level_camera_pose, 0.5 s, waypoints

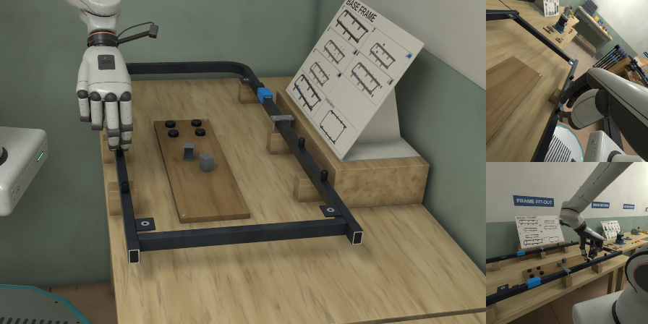R -233 634 1326, 1 100 -4, 22 -4 -97, 19, tips 23 46 177, 34 86 178, 9 86 178, -14 57 94, -31 55 85. Base. Camera 764, 3 45 89, 100 -6 0
R442658581501600496522496403019t500500500i500500500m500500500r500500500l500500500 B500500500

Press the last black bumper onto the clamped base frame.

R442662582501600496522496403018m500500499r500501500
